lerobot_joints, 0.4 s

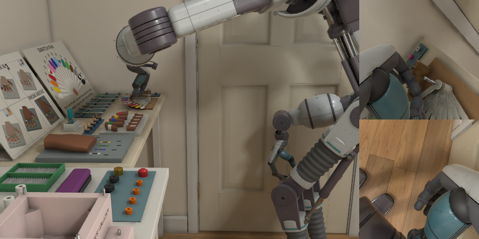R joints -9 13 -16 109 3 -75 8, 166 -155 446, -62 -13 -77, 75 17 -63, 37, tips 21 29 153, 30 87 155, 6 87 154. L joints 87 55 -82 100 79 -36 -33, 745 192 819, 27 4 -96, -35 94 -6, 0, tips 23 -46 133, 27 -70 135, 9 -54 86. Torso joints 462. Base. Camera -383 1488 1204, 55 -79 -28, -82 -57 -2
{"right_j1.pos": -8.6, "right_j2.pos": 13.2, "right_j3.pos": -16.4, "right_j4.pos": 108.6, "right_j5.pos": 2.6, "right_j6.pos": -74.9, "right_j7.pos": 7.7, "right_grip.pos": 31, "right_thumb_x.pos": 21.3, "right_thumb_y.pos": 29.2, "right_thumb_z.pos": 153.3, "right_index_x.pos": 29.7, "right_index_y.pos": 86.9, "right_index_z.pos": 154.6, "right_middle_x.pos": 6.0, "right_middle_y.pos": 87.0, "right_middle_z.pos": 154.4, "left_j1.pos": 87.4, "left_j2.pos": 54.9, "left_j3.pos": -81.5, "left_j4.pos": 99.7, "left_j5.pos": 78.9, "left_j6.pos": -36.1, "left_j7.pos": -33.1, "left_grip.pos": 0, "left_thumb_x.pos": 23.2, "left_thumb_y.pos": -45.7, "left_thumb_z.pos": 132.9, "left_index_x.pos": 27.2, "left_index_y.pos": -69.9, "left_index_z.pos": 135.0, "left_middle_x.pos": 8.7, "left_middle_y.pos": -54.2, "left_middle_z.pos": 85.6, "t1.pos": 461.8, "forward.pos": 0.0, "left.pos": 0.0, "turn_left.pos": 0.0}

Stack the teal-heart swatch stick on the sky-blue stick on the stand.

{"right_j1.pos": -8.7, "right_j2.pos": 13.2, "right_j3.pos": -16.4, "right_j4.pos": 108.6, "right_j5.pos": 2.6, "right_j6.pos": -74.9, "right_j7.pos": 7.8, "right_grip.pos": 31, "right_thumb_x.pos": 21.5, "right_thumb_y.pos": 29.2, "right_thumb_z.pos": 153.3, "right_index_x.pos": 29.6, "right_index_y.pos": 86.9, "right_index_z.pos": 154.0, "right_middle_x.pos": 6.0, "right_middle_y.pos": 87.1, "right_middle_z.pos": 154.4, "left_j1.pos": 86.6, "left_j2.pos": 55.4, "left_j3.pos": -81.6, "left_j4.pos": 100.8, "left_j5.pos": 75.4, "left_j6.pos": -34.1, "left_j7.pos": -31.7, "left_grip.pos": 0, "left_thumb_x.pos": 23.3, "left_thumb_y.pos": -47.5, "left_thumb_z.pos": 132.0, "left_index_x.pos": 27.2, "left_index_y.pos": -67.9, "left_index_z.pos": 134.0, "left_middle_x.pos": 8.7, "left_middle_y.pos": -54.2, "left_middle_z.pos": 85.5, "t1.pos": 461.8, "forward.pos": 0.0, "left.pos": 0.0, "turn_left.pos": 0.0}
